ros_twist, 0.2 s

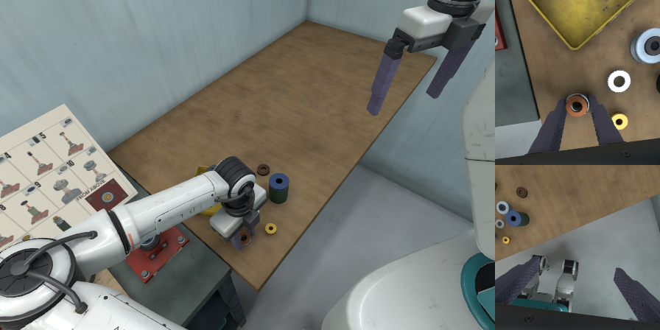R 410 -161 316, 0 0 -100, 0 -100 0, 128. L 376 204 15, 0 0 -100, 50 -87 0, 39. Base. Camera 95 249 658, 61 -16 -78, -31 -95 -6

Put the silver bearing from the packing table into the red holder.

right_twist: {linear: {x: 0.000, y: 0.000, z: 0.000}, angular: {x: 0.00, y: 0.00, z: 0.00}}
right_gripper: {position: 0.128}
left_twist: {linear: {x: 0.000, y: 0.000, z: 0.074}, angular: {x: 0.00, y: 0.00, z: 0.00}}
left_gripper: {position: 0.029}
cmd_vel: {linear: {x: 0.000, y: 0.000}, angular: {z: 0.00}}
